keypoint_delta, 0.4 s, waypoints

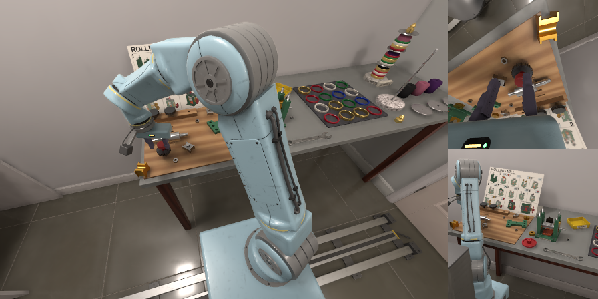R -243 445 379, 0 100 0, -100 0 2, 41. Base. Camera 556, 0 78 63, 100 0 0

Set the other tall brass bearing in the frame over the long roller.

R428526465499501498499501501
